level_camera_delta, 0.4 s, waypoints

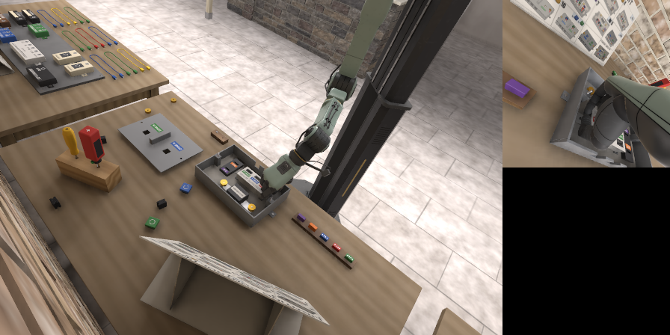R 206 802 663, -11 98 14, -78 0 -62, 0, tips 23 44 129, 25 67 131, 8 54 76, -14 51 68. Base. Camera 835, 12 71 70, 99 -17 0

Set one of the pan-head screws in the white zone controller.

R500505499t501504498i500496498m500499501r500500500
